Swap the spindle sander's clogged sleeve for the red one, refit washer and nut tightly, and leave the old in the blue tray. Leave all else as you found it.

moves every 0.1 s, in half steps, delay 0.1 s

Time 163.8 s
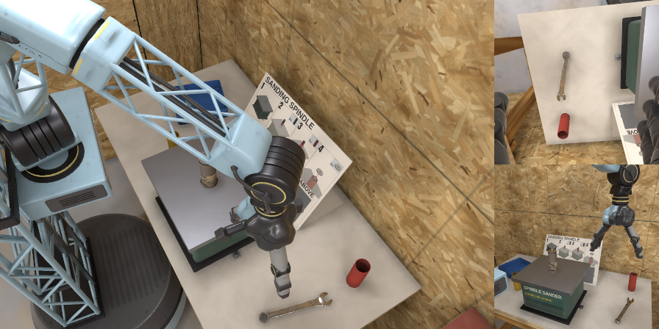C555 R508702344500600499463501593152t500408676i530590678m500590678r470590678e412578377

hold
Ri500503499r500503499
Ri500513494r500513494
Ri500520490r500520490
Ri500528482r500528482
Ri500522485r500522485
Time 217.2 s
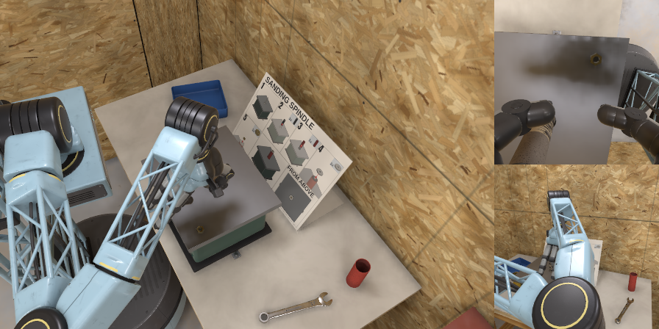C555 R472723395500600499413500451046t500464658i530624658m500533660r470624658e422690298

R508434580e584430545
R506444574e572436545
R505458563e558450539
R504482545e533458527
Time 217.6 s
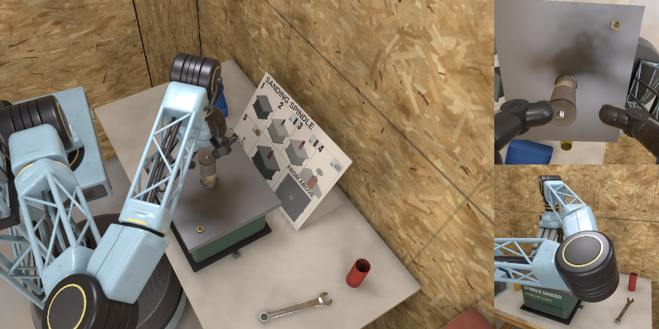C555 R474711411500600499413500451047t500464658i530623658m500534660r470624657e438676307

R503506530i500502498e506458511
R501528518e487458501
R500544509e477462495
R501544502e478476494
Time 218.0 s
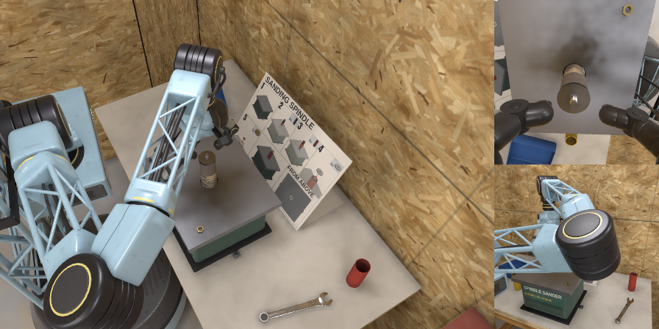C555 R474716415499600499413499451047t500464658i530623659m500534660r470625657e437666308

R499532498e487498493
R499518498e495508496
Re499508498
hold
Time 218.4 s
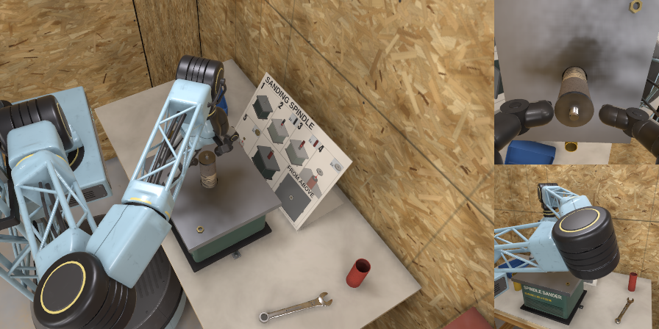C555 R474720415500600500413500451047t500464658i530623659m500534660r470625657e436666307

hold
R500500504t500501500i500502498m500498500
R501502506t500504500m500495500
hold
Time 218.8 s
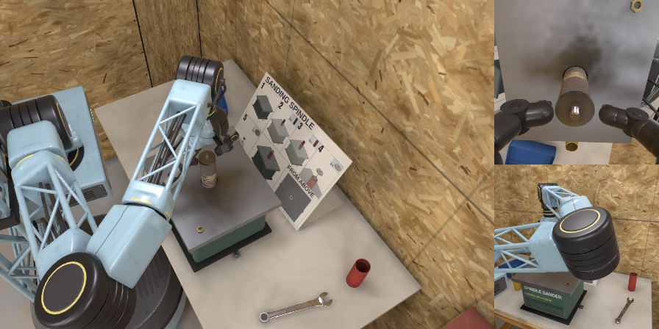C555 R474720416500600500413500451045t500464658i530622659m500532660r470625657e436666308

Rm500495500
Rt500504500m500495500
Rt500506500m500495500
Rm500501500
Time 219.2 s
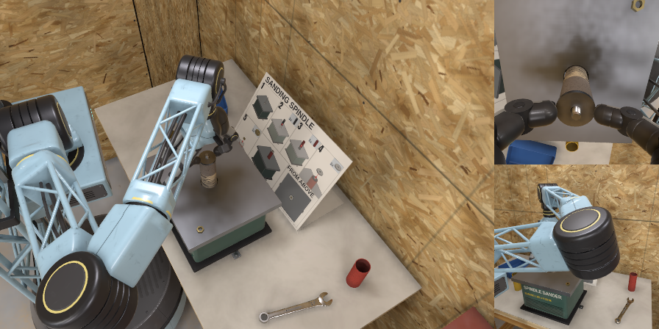C555 R474720416500600500413500451036t500469659i530622660m500528660r470625657e436666308

Rt500501499i500502498m500497499r500499501
R498500501t500502498i500499501m500493497r500495504
R498488501i500494505m500492497r500493506
R500474500t500504498i500492507r500493506
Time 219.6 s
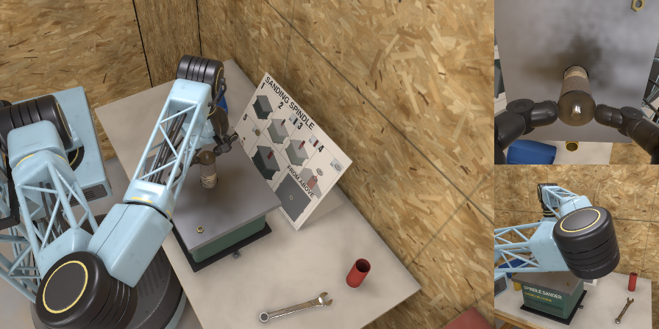C555 R474719416500600500413500451036t500468658i530620661m500528660r470621660e436665308

R500458500i500491507r500492506
R499448498i500492506r500492506
R495446491r500492506e476452502
R491452484i500497502r500492505e457440496
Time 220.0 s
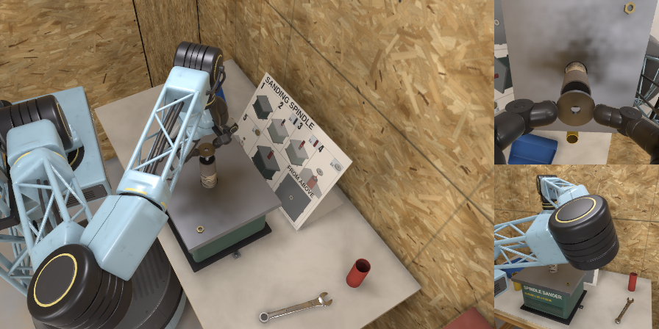C555 R474709415500600500413500451036t500468658i530610669m500528660r470612667e434658308

R487468473i500498501r500492505e450460489
R483488466
R481510453i500499501r500494503
R478524448i500496502
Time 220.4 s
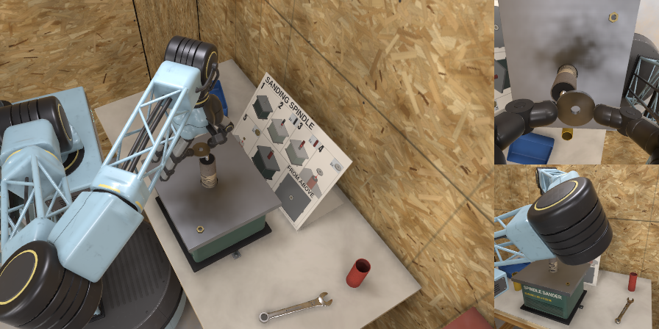C555 R471706408500600500413500451036t500468658i530608670m500528660r470604672e423655304

R477536449r500495502
R478544453i500498501r500495502
R481552458i500496502r500495502
R482560464
